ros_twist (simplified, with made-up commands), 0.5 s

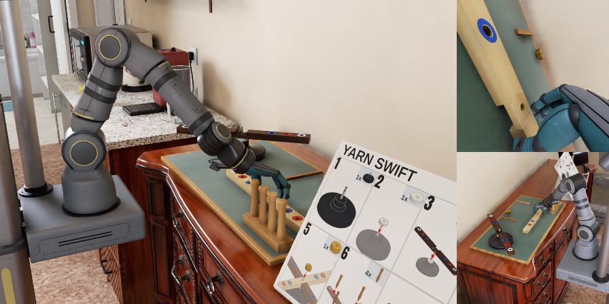R 454 -257 27, 13 -38 -92, 99 6 12, 31, tips 12 15 105, 17 59 105, 3 59 105. Base. Camera -118 -1275 565, 38 86 -33, 91 -41 -2

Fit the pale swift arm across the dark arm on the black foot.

twist: {linear: {x: 0.002, y: -0.001, z: 0.022}, angular: {x: 0.14, y: 0.03, z: 0.00}}
gripper: {position: 0.013}
thumb: {thumb_x: 0.007, thumb_y: 0.048, thumb_z: -0.022}
index: {index_x: -0.001, index_y: -0.030, index_z: -0.015}
middle: {middle_x: 0.002, middle_y: -0.019, middle_z: -0.006}
cmd_vel: {linear: {x: 0.000, y: 0.000}, angular: {z: 0.000}}
